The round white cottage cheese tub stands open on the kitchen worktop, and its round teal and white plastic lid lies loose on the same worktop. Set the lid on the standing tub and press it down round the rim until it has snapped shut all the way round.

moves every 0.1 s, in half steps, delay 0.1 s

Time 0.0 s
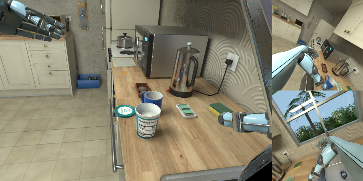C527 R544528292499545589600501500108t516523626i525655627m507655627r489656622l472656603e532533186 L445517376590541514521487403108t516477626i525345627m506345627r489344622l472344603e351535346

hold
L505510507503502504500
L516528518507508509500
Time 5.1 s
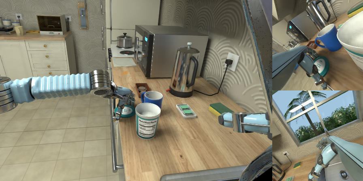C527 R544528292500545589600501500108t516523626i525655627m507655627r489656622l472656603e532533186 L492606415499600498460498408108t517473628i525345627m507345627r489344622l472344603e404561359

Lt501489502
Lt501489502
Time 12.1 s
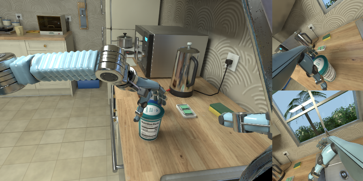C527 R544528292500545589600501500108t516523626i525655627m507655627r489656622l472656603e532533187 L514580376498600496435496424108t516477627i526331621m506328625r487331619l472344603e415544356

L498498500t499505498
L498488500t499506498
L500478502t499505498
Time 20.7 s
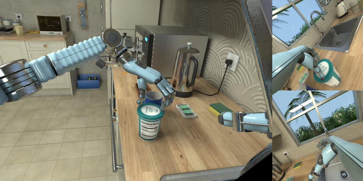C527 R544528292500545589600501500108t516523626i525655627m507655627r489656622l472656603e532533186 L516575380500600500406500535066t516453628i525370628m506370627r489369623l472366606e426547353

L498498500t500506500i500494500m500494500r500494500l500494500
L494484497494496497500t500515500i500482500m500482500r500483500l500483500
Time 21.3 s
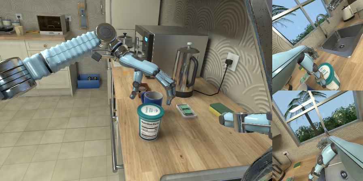C527 R544528292499545589600501500108t516523626i525655627m507655627r489656622l472656603e532533186 L513566379505599489403508523108t516473628i525347628m506346628r489348623l473347605e418547356

L455452506477482487500
L444460513478482485500
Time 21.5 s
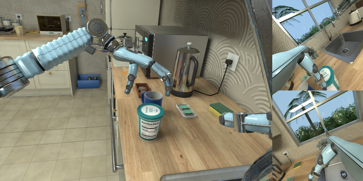C527 R544528292499545589600501500108t516523626i525655627m507655627r489656622l472656603e532533186 L510561379509598483402512517108t516476627i525345627m506345627r489345623l473347606e415547357

L437466518476482485500
L433468520476482485500
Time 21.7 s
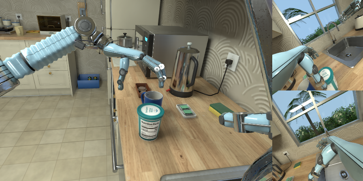C527 R544528292499545589600501500108t516523626i525655627m507655627r489656622l472656603e532533186 L504557380517596476402519509108t516476626i525345627m506345627r489344623l472346604e406549359

L435468520478482485500e419516504
R498500500 L439470517480484485500
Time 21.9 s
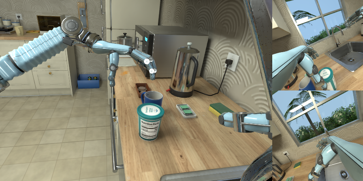C527 R544528292499545589600501500108t516523626i525655627m507655627r489656622l472656603e532533186 L497553382524592469403525500108t517476626i525345627m506345627r489344623l472346604e397552360

L446474515481486488500
L458480513485488490500
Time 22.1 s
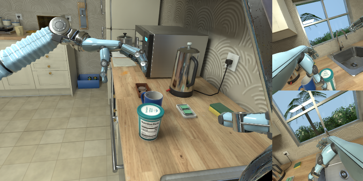C527 R543528292499545589600501500108t516523626i525655627m507655627r489656622l472656603e532533187 L491550384531588464405530492108t517476626i525345627m506345627r489344623l472346604e389554360

L469486508489490493500
L483492504495496495500
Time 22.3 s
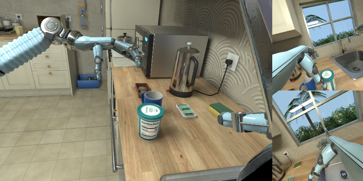C527 R543528292499545589600501500108t516523626i525655627m507655627r489656622l472656603e532533186 L487548385536585462407533486108t517476626i525345627m506345627r489344623l472346604e383555360

L494498501
hold
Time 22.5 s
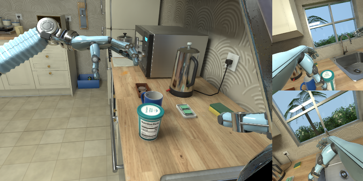C527 R543528292499545589600501500108t516523626i525655627m507655627r489656622l472656603e532533186 L485547385538584461407534484108t517476626i525345627m506345627r489344623l472346604e381556359

hold
hold
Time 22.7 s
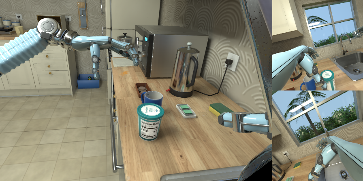C527 R544528292500545589600501500108t516523626i525655627m507655627r489656622l472656603e532533186 L485547385538584461407534484108t517476626i525345627m506345627r489344623l472346604e381556359

hold
hold
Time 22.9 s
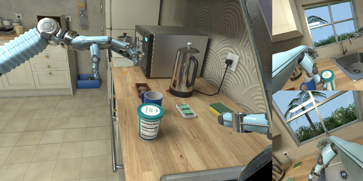C527 R544528292500545589600501500108t516523626i525655627m507655627r489656622l472656603e532533186 L485547385538584461407534484108t517476626i525345627m506345627r489344623l472346604e381556359

hold
hold
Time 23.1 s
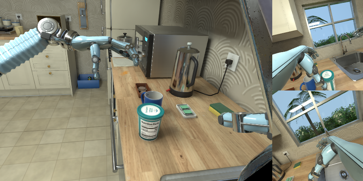C527 R544528292500545589600501500108t516523626i525655627m507655627r489656622l472656603e532533186 L485547385538584461407534484108t517476626i525345627m506345627r489344623l472346604e381556359

hold
hold
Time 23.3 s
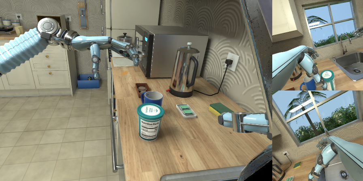C527 R544528292500545589600501500108t516523626i525655627m507655627r489656622l472656603e532533186 L485547385538584461407534484108t517476626i525345627m506345627r489344623l472346604e381556359

done
